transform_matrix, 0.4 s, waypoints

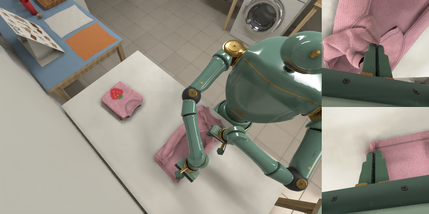R 697 -27 42, 50 0 -87, 0 -100 0, 3. L 409 -54 72, -1 -40 -92, 23 -89 39, 3. Base. Camera 756 -76 948, -28 -31 -91, -70 71 -2
right matrix: 0.866 0.001 0.501 0.697 0.001 -1.000 0.002 -0.027 0.501 -0.001 -0.866 0.042; gripper: 0.003
left matrix: 0.973 0.230 -0.009 0.409 0.208 -0.893 -0.399 -0.054 -0.100 0.387 -0.917 0.072; gripper: 0.003
base: 0.000 0.000 0.000

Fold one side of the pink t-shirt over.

right matrix: 0.865 0.002 0.501 0.697 0.001 -1.000 0.002 -0.035 0.501 -0.002 -0.865 0.035; gripper: 0.000
left matrix: 0.925 0.379 0.000 0.409 0.341 -0.833 -0.437 -0.084 -0.165 0.404 -0.900 0.042; gripper: 0.000
